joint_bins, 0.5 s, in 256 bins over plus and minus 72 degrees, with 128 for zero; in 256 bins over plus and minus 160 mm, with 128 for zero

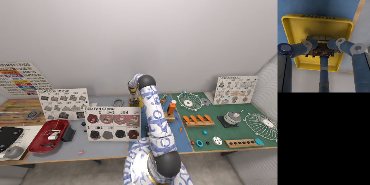R joints 1 55 6 81 -13 42 -42, 625 13 858, 7 -7 -100, 59 81 -1, 29, tips 0 -22 145, 17 7 143, -23 14 146. Torso joints 585. Base. Head -15 45. Camera 19 130 1612, 68 -18 -71, -26 -97 0

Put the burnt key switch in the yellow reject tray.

128 128 128 128 128 128 128 68 128 120 129 136 133 130 120 132 129 128 128 128 128 128 128
